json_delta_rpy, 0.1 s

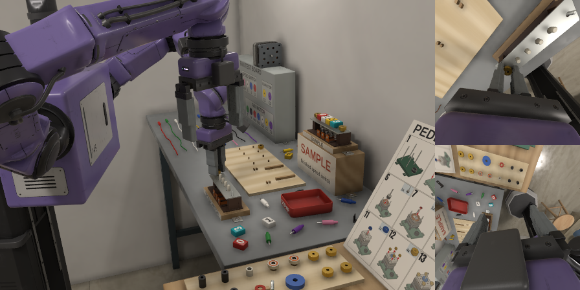R 410 -246 313, 1 0 -100, -76 -65 0, 94. L 396 120 72, 0 0 -100, -62 -78 0, 19. Base. Camera 441 -968 545, -3 94 -35, 100 1 -6

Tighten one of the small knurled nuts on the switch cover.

{"left": {"rotation": {"roll": 0.0, "pitch": -0.1, "yaw": -12.1}, "grip": 0.09}}
